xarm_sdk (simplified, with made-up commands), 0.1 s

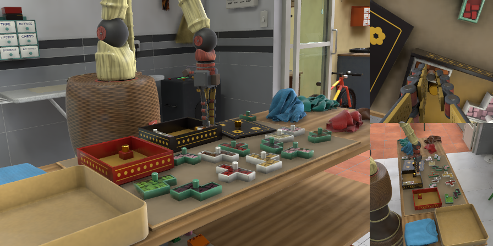R 484 -70 87, -1 0 -100, -5 -100 0, 14. Base. Camera 1042 -1245 398, -47 85 -24, 88 47 -4
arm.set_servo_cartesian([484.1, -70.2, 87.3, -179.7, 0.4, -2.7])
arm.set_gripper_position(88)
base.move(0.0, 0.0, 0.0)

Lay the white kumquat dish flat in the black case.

arm.set_servo_cartesian([483.7, -72.3, 86.8, -179.7, 0.3, -2.7])
arm.set_gripper_position(0)
